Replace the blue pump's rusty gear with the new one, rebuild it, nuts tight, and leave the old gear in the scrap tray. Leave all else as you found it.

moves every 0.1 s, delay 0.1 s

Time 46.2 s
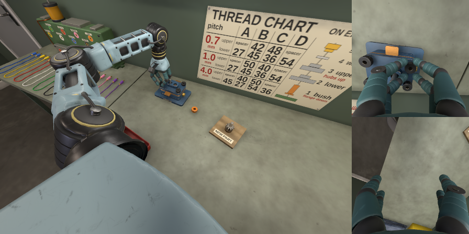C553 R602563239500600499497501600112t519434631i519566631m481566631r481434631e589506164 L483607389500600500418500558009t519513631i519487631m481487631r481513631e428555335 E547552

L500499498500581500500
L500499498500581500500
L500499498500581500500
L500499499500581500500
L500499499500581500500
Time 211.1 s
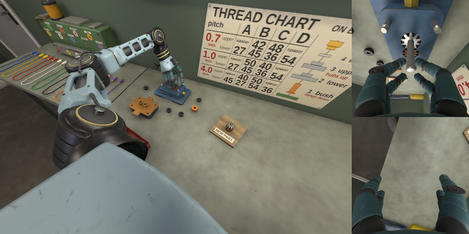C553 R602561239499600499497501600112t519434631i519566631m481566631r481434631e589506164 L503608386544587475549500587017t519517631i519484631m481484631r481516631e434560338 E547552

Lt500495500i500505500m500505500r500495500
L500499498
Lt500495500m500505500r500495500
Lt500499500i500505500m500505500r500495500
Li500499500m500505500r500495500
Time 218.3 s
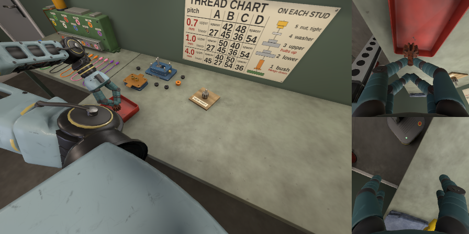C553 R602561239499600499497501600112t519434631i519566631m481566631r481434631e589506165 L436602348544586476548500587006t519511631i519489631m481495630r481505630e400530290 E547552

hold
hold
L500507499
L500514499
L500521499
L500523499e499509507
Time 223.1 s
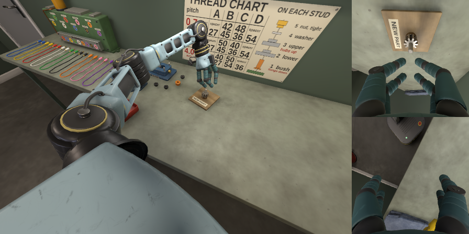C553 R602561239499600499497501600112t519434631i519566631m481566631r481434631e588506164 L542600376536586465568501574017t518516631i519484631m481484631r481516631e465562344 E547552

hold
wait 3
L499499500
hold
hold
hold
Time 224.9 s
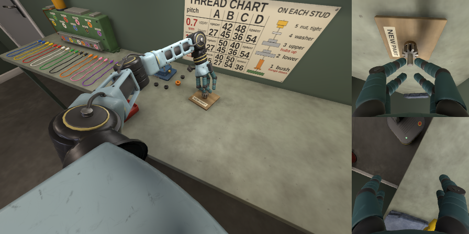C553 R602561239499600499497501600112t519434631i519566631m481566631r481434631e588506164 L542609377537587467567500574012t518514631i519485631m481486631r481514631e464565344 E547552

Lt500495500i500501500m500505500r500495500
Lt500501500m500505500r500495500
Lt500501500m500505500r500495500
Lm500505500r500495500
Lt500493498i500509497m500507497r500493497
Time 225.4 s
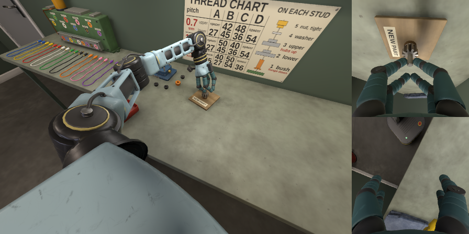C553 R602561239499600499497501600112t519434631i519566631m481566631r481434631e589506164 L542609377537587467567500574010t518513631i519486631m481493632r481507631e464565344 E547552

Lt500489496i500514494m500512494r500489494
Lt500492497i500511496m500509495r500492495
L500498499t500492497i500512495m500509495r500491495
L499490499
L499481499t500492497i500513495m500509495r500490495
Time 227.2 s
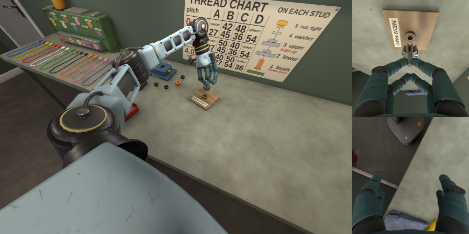C553 R602561239499600499497501600112t519434631i519566631m481566631r481434631e588506164 L542598376537587467567500574005t519509631i519488631m481495630r481505630e465561344 E547552

hold
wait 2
B503507500
B507519500
L499500501 B512532499
B516543499
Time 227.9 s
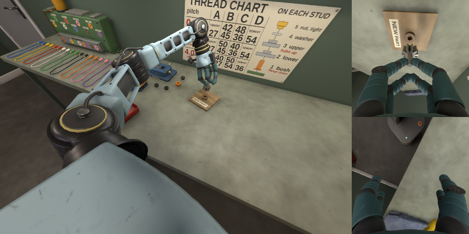C552 R602561240499600500497500600112t519434631i519566631m481566631r481434631e588506166 L542597377537587467567500574005t519509631i519488631m481495630r481505630e464561346 E547553

B520552499
B522558499
B523559499
B522557499
B520552500
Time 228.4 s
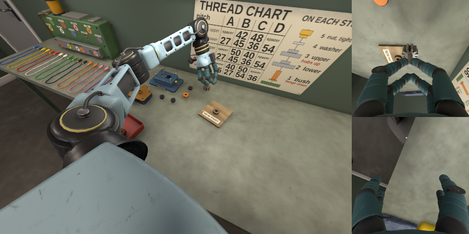C553 R602561239499600499497501600112t519434631i519566631m481566631r481434631e588506166 L542598376537587467567500574005t519509631i519488631m481495630r481505630e464561347 E547552

B517545500
B514534500
B509522499
hold
hold
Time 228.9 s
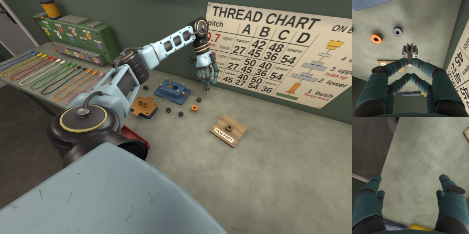C553 R602561238499600499497501600112t519434631i519566631m481566631r481434631e589506161 L542598375537587466567500574005t519509631i519488631m481495630r481505630e465561343 E547552

hold
hold
hold
hold
hold
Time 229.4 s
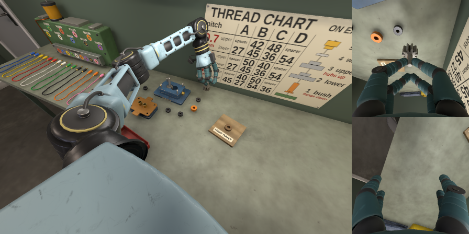C553 R602561239499600499497501600112t519434631i519566631m481566631r481434631e588506164 L542598376537587467567500574005t519509631i519488631m481495630r481505630e464561345 E547553

hold
hold
hold
hold
L498499500
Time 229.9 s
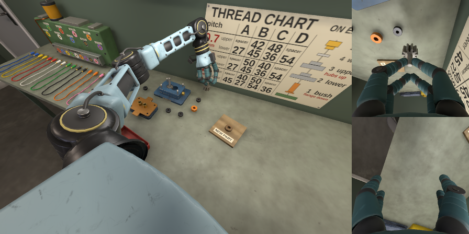C553 R602561239499600499497501600112t519434631i519566631m481566631r481434631e588506164 L542598376537587467567500574005t519509631i519488631m481495630r481505630e465561344 E547552

L489498501500499500500
L477496504500498500500
L462492507500497500500
L449488511500495500500
L437482513500493500500
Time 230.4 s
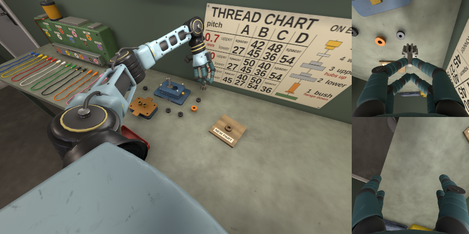C553 R602561239499600499497501600112t519434631i519566631m481566631r481434631e588506164 L537597378538587467566500575005t519509631i519488631m481495630r481505630e460561344 E547552

L431477515500491500500
L432475514500490500500
L439476512500490501500
L451481509500492501500
L463487507
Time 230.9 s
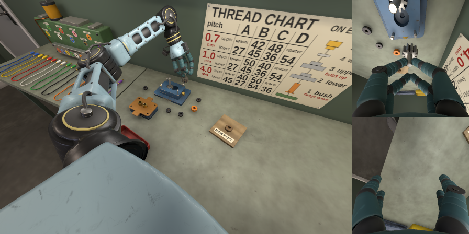C553 R602561239499600499497501600112t519434631i519566631m481566631r481434631e589506164 L512589384541587472556499583005t519509631i519488631m481495630r481505630e441557341 E547552

L477493504499497500500
Li501524487
hold
hold
hold
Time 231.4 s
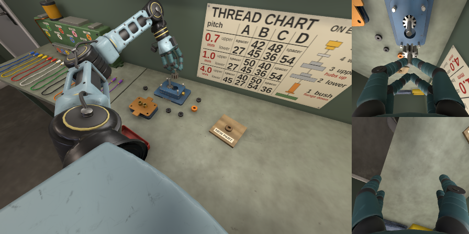C553 R602561239499600499497501600112t519434631i519566631m481566631r481434631e589506164 L503586386543587474552500585005t519509631i519488631m481495630r481505630e436555339 E547552

L500507498
L500517498501500501500
L500528498
L500532498
L499531498
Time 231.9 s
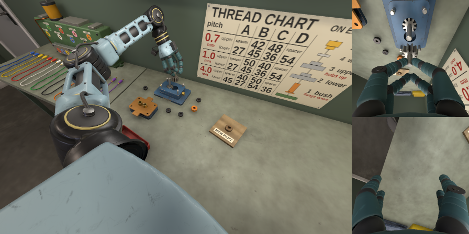C553 R602561239499600499497501600112t519434631i519566631m481566631r481434631e589506164 L503594386542587474552500585005t519509631i519488631m481495630r481505630e435556339 E547552

L499525498
L499516498
hold
hold
hold
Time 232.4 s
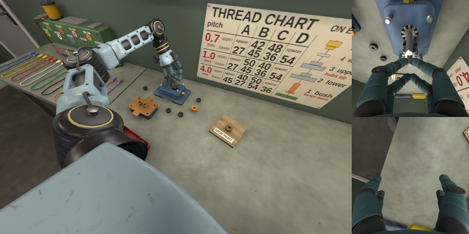C553 R602561239499600499497501600112t519434631i519566631m481566631r481434631e589506164 L503601386542587474552500585005t519509631i519488631m481495630r481505630e434557338 E547552

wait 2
L500501499500501499500
L500502499
L500505499
L499506499
L499506499
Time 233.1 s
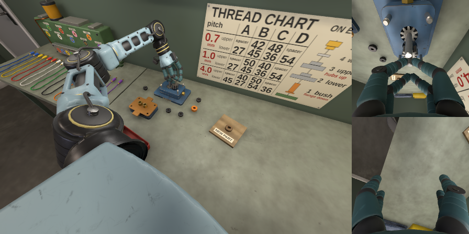C553 R602561239499600499497501600112t519434631i519566631m481566631r481434631e589506164 L503602386542587474553500585005t519509631i519488631m481495630r481505630e434558338 E547552

L499506499t500487494i501525487
L500506498
L500507498
L500507498
L500506499i501524487
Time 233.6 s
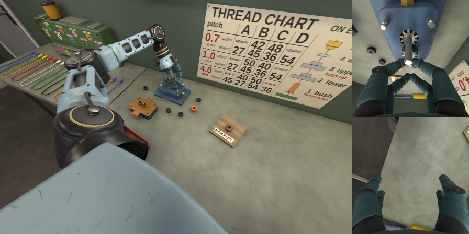C553 R602561239499600499497501600112t519434631i519566631m481566631r481434631e589506164 L503605386542587474553500585005t519509631i519488631m481495630r481505630e434558338 E547552

L500506499i501524487
L500506499i501524487
L500507498i501524487
L500506498i501524487
L500504498i501524487
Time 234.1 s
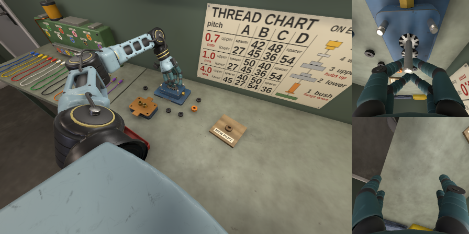C553 R602561239499600499497501600112t519434631i519566631m481566631r481434631e589506164 L503608386542587474553500585005t519509631i519488631m481495630r481505630e434559338 E547552

Li501524487
Li501524487
L500501499i501524487
Li501524487
Li501524488
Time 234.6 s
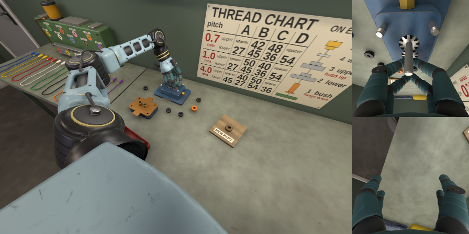C553 R602561239499600499497501600112t519434631i519566631m481566631r481434631e589506164 L503609386542587474553500585005t519510631i519488631m481495630r481505630e435559338 E547552

L500499499i501524488
Li502524487
Li502524487
Li502524487
Li502524487
Li502524487
Lt500492497i501514494m500511494r500489494
Lt500499500i500501500m500501500r500499500
Lt500502500i500498500m500498500r500502500
L501500498t500504500i500496500m500496500r500504500
Lt500507500i500494500m500490500r500509500
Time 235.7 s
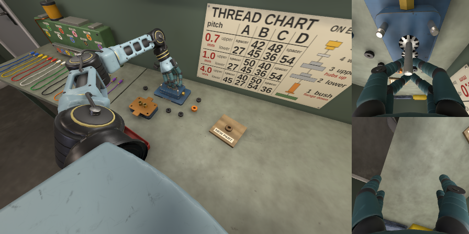C553 R602561239499600499497501600112t519434631i519566631m481566631r481434631e589506164 L502609386542587474553500585008t519511631i519486632m481493631r481507631e435559338 E547552

Lt500507500i500493499
Lt500504500i500498500r500507501
Lt500501500i500501500m500496500
L499495499
L499488499
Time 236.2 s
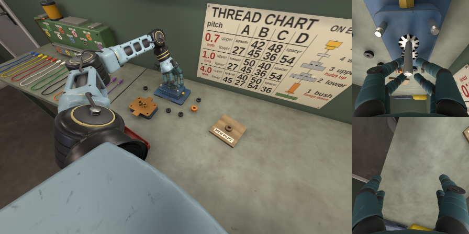C553 R602561239499600499497501600112t519434631i519566631m481566631r481434631e589506164 L503609386542587474553500585020t519518631i519481631m481483631r481516631e434559338 E547552

L499481499t500510500i500490500m500489500r500512500
L499478498501499501500t500522500i500478500m500477500r500523500
L497477497502497503500t500532500i500467500m500467500r500533500
L494475494502496504500t500536500i500462500m500462500r500538500
L488475491503494506500t500535495i500462495m500462495r500538495
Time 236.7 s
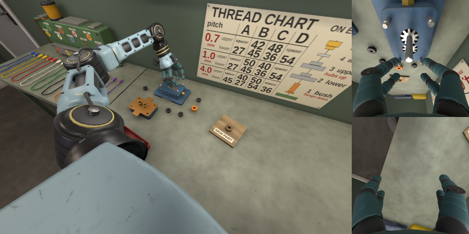C553 R602561239499600499497501600112t519434631i519566631m481566631r481434631e589506164 L502602386541588475551500586070t519544632i519458632m481458632r481542632e433557338 E547552

L481475487504492507500t500524494i500474494r500526494
L473479482504491509500t500512495
L466486478504490510500r500506497
L460493475504490510500
L458500474504490510500
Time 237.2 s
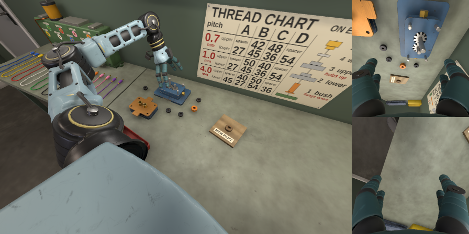C553 R602561239499600499497501600112t519434631i519566631m481566631r481434631e589506164 L493594380534593485541500591112t519574626i519427627m481427627r481573627e422550331 E547552

L457504474504490510500
L457509474503491510500
L458512474502491510500
L459515474502491510500
L460517475502491510500e482482470
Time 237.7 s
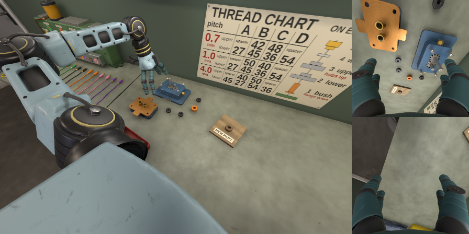C553 R602561239499600499497501600112t519434631i519566631m481566631r481434631e589506164 L478596372524597493530499595112t519574626i519426627m481426627r481574627e412541321 E547552

L462518476502491510500
L465519478502491510500
L469519481501491510500
L474518484501492509500
L479517487501493508500
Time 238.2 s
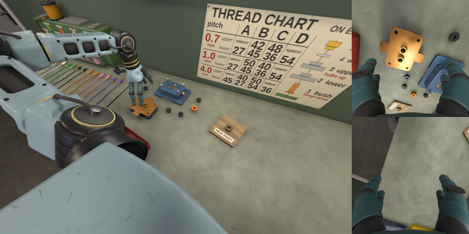C553 R602561239499600499497501600112t519434631i519566631m481566631r481434631e589506165 L462605363510599499517499599112t519574626i519426627m481426627r481574627e405533309 E547552

L484516489501494507500
L488514492500494507500
L493511495
L496506497500497503500
hold
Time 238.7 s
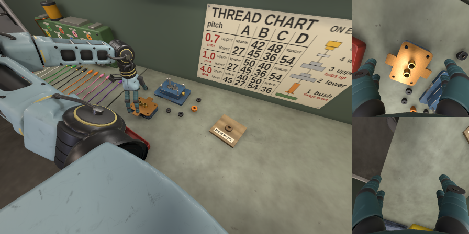C553 R602561239499600499497501600112t519434631i519566631m481566631r481434631e589506165 L456610360502600500509500600112t519574626i519426627m481426627r481574627e405532308 E547552

hold
hold
L500510498
L501520498500501501500
L501526498
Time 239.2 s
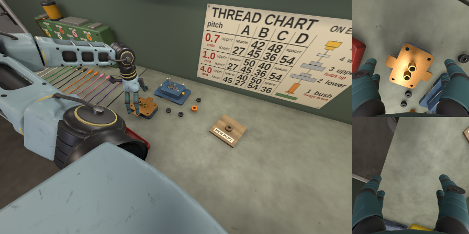C553 R602561239499600499497501600112t519434631i519566631m481566631r481434631e589506165 L456613360500600500508500600112t519574626i519426627m481426627r481574627e406532309 E547552

L500524499
L500515499
L499508498
hold
Lt500495503i500506504m500507504r500494504
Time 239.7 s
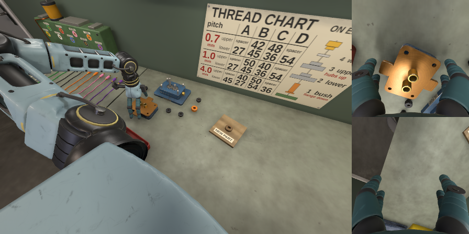C553 R602561239499600499497501600112t519434631i519566631m481566631r481434631e589506164 L456620360500600500509500600112t519574626i519426627m481426627r481574627e407533311 E547552

L500499499t500489504i500512504m500513504r500488504
Lt500489504i500513504m500513504r500487504
Lt500491503i500512502m500511502r500488502
Lt500497502m500513501r500487501
Lt500498501i500501501m500512500r500488500
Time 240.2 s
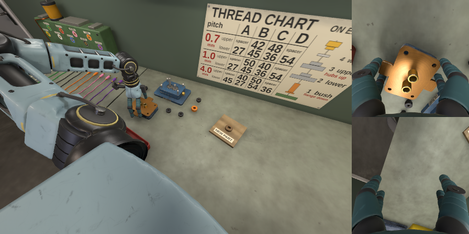C553 R602561239499600499497501600112t519434631i519566631m481566631r481434631e589506164 L456620360500600500509500600112t519566630i519437630m481441631r481558631e407533311 E547552

Lm500511500r500489500
Lt500490503i500514503m500507502r500493502
Lt500476505i500537503m500528502r500473502
Lt500462504i500557497m500549496r500453495
Lt499459503i500561494m500554492r500447491
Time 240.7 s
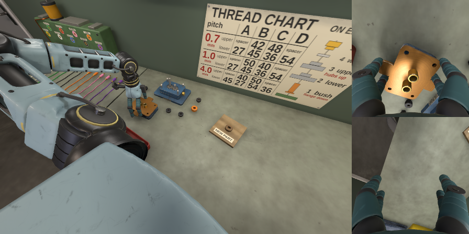C553 R602561239499600499497501600112t519434631i519566631m481566631r481434631e589506165 L456620360499600500509500600109t520564631i519439631m481447632r481552632e407533311 E547552

L500496499
L500492499i500559495
L500487499
L500483499
L500484498e497500495
L500487498
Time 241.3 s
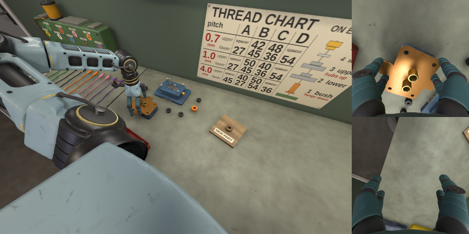C553 R602561239499600499497501600112t519434631i519566631m481566631r481434631e589506164 L456617360499600500509500600108t520563631i519439631m481447632r481552632e406532309 E547552

L500492498
hold
hold
hold
L505488502500500499500
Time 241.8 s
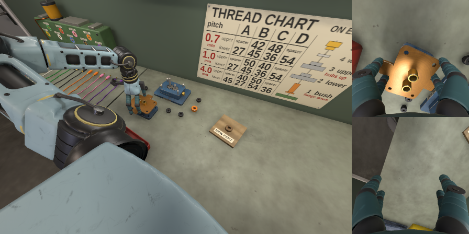C553 R602561239499600499497501600112t519434631i519566631m481566631r481434631e589506164 L456615360499600500509500600108t520563631i519439631m481447632r481552632e406532309 E547552

L510479507
L521470516
L530465524500500499500
L541462534
L550460541
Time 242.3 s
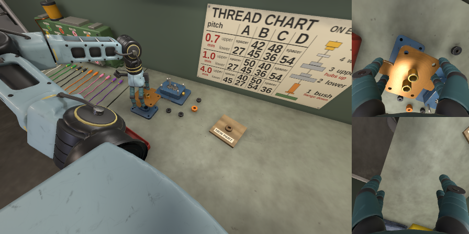C553 R602561239499600499497501600112t519434631i519566631m481566631r481434631e589506164 L464605367500600500509500600108t520563631i519439631m481447632r481552632e409536316 E547552

L556462545
L558467547
L555478544
L549490538
L537503527
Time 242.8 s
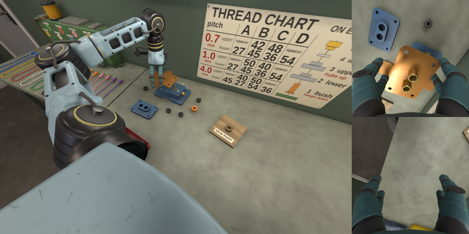C553 R602561239499600499497501600112t519434631i519566631m481566631r481434631e589506164 L485595385500600499509501600108t520563631i519439631m481447632r481552632e429554335 E547552

L525511517
L513511508
L505507502i501559495m501553492r501448491
Li501559495m501553492r501448491
Li501559495m501553492r501448491
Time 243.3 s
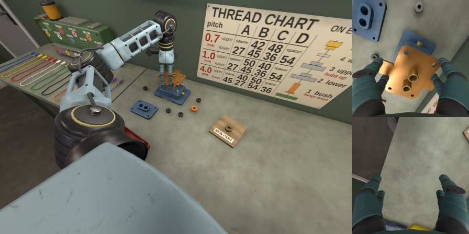C553 R602561239499600499497501600112t519434631i519566631m481566631r481434631e589506163 L492599389500600499509501600108t520563631i519439631m481447632r481552632e436559339 E547552

Li501559495m501553492r501448491
Li502559495m501553492r501448491
Li502559495m502553492r502448491
Li502559495m502553492r502448491
L499496498i502559495m502553492r502448491
Li502559495m502553492r502448491
L500496498i502559495m502553492r502448491
L500496498i502559495m502553492r502448491
Li502559495m502553492r502448491
Lt498460503i502559495m502553492r502448491
Li502559495m502553492r502448491
Li502559495m502553492r502448491
L500498498i502559495m502553492r502448491
L500499498i502559495m502553492r502448491
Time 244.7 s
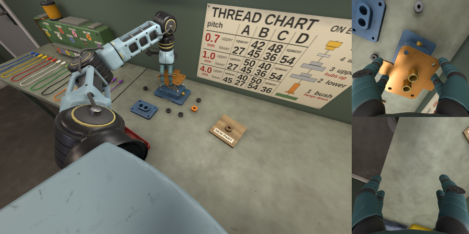C553 R602561239499600499497501600112t519434631i519566631m481566631r481434631e589506164 L491599389500600500509500600108t520563631i519439631m481447632r481552632e436559339 E547552

L500501498i502559495m502553492r502448491
L500503498i502559495m502553492r502448491
L500504498i502559495m502553492r502448491
L500504498i502559495m502553492r502448491
L500504498i502559495m502553492r502448491
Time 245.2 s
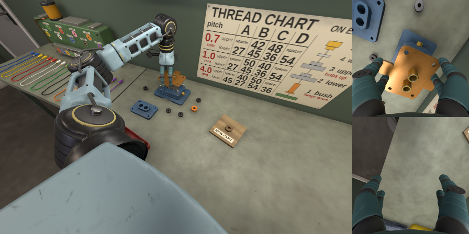C553 R602561239499600499497501600112t519434631i519566631m481566631r481434631e589506164 L492601389500600500509500600108t520563631i519439631m481447632r481552632e436559338 E547552

L500504498i502559495m502553492r502448491
L500504498t497460503i503559495m502553492r502448491
L500504498i503559495m503553492r503448491
L500504498i503559495m503553492r503448491
L500504498i503559495m503553492r503448491
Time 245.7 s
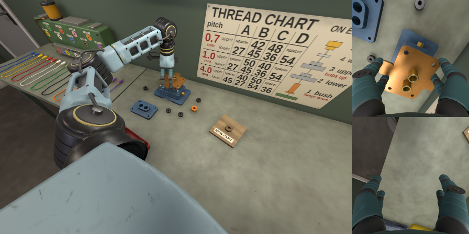C553 R602561239499600499497501600112t519434631i519566631m481566631r481434631e589506164 L492604389500600500509500600108t519563631i519439631m481447632r481552632e435560338 E547552

L500504498i503559495m503553492r503448491
L500504498i503559495m503553492r503448491
L499504498i503559495m503553492r503448491
L500504498i503559495m503553492r503448491
L500504498i503559495m503553492r503448491
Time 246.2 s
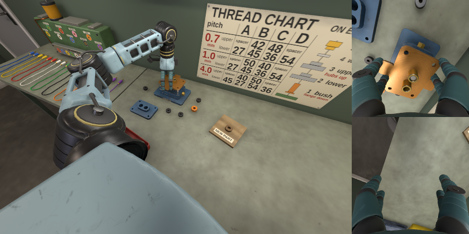C553 R602561239499600499497501600112t519434631i519566631m481566631r481434631e589506164 L492607389500600500509500600108t519563631i519439631m481447632r481552632e435560338 E547552

L500504498i503559495m503553492r503448491
L500504498i503559495m503553492r503448491
L500504498i503559495m503553492r503448491
L500503498i503559495m503553492r503448491
Li503558495m503553492r503448491
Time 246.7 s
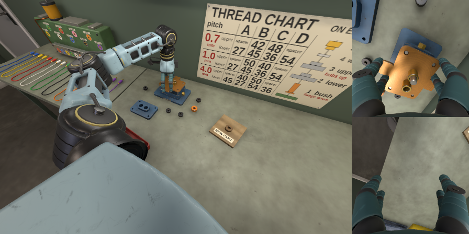C553 R602561239499600499497501600112t519434631i519566631m481566631r481434631e589506164 L492610389500600500509500600108t519563631i519439631m481447632r481552632e435561338 E547552

Li503558495m503553492r503448491
L500498499i503558495m503553492r503448491
Li503558495m503553492r503448491
Li503558495m503553492r503448491
L499497498i503558495m503553492r503448491
L499496497i503558495m503553492r503448491
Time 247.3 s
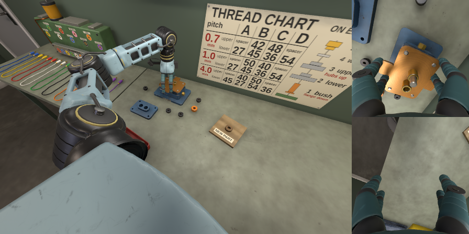C553 R602561239499600499497501600112t519434631i519566631m481566631r481434631e589506164 L492610390500600500509500600108t519563631i519439631m481447632r481552632e435561338 E547552

Li503558495m503553492r503448491
Li503558495m503553492r503448491
L500497498i503558495m503553492r503448491
L501497498i503558495m503553492r503448491
Li503558495m503553492r503448491
L500497498i503558495m503553492r503448491
Li503558495m503553492r503448491
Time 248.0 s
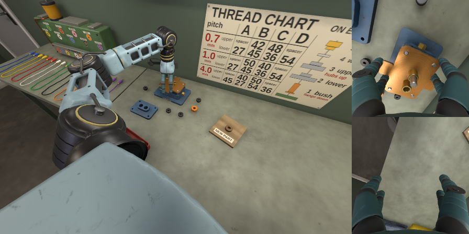C553 R602561239499600499497501600112t519434631i519566631m481566631r481434631e589506163 L492610389500600500508500600108t519563631i519439631m481447632r481552632e435561338 E547552

L499497499i503558495m503553492r503448491
Li503558495m503553492r503448491
L499498498i503558495m503553492r503448491
L500500498i503558495m503554492r503448491
L500502498i503558495m503554492r503448491
L500504498i503558495m503553492r503448491
L500504498i503558495m503554491r503448491
L500504498i503558495m503554491r503448491
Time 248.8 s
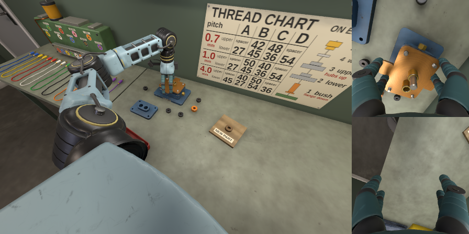C553 R602561239499600499497501600112t519434631i519566631m481566631r481434631e589506164 L492612389500600500509500600108t519563631i519439631m481447632r481552632e435561338 E547552

L500504498i503558495m503554491r503448491
L500503498i503558495m503554491r503448491
Li503558495m503554491r503448491
Li503558495m503554491r503448491
Li503558495m503554491r503448491
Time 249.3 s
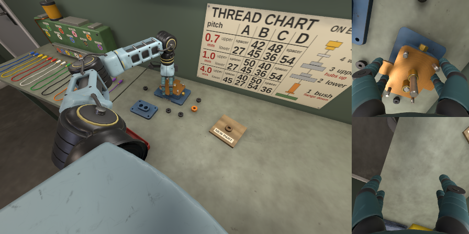C553 R602561239499600499497501600112t519434631i519566631m481566631r481434631e589506164 L492614389500600500509500600108t519563631i519439631m481447632r481552632e435562338 E547552

Li503558495m503554491r503448491
Li503558495m503554491r503448491
Li503558495m503554491r503448491
L500499498t498480504i502530503m502528500r502473500
Lt500501500i500501500m500501500r500501500
Lt500502500i500498500m500498500r500502500
Lt500503500i500496500m500496500r500504500
Lt500508497i500491498m500485498r500515498
Lt499512493i500487494m500479493r500522493
Lt499508495i500492496m500483494r500516494
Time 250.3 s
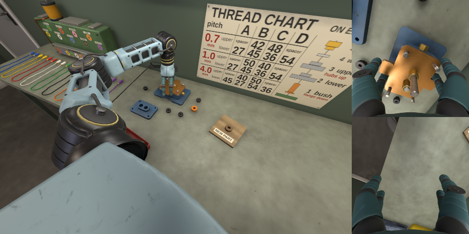C553 R602561239499600499497501600112t519434631i519566631m481566631r481434631e589506164 L492614390500600500508500600112t519571629i519431629m481436631r481563631e435562338 E547552

Lt499501499i500497498m500493496r500508496
Lm500499499r500502499
hold
L499495499
L499488499
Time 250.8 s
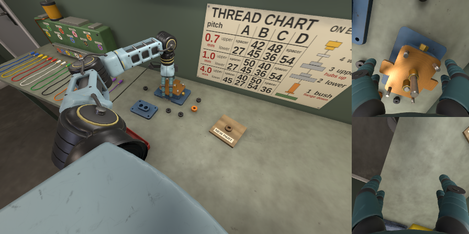C553 R602561239499600499497501600112t519434631i519566631m481566631r481434631e589506164 L492614390500600500509500600112t518574626i519426626m481426626r481574626e435562338 E547552

L499481499
L500477498
L500475498
L500472498
L498468498500502500500t500489505i500512505m500511505r500487505
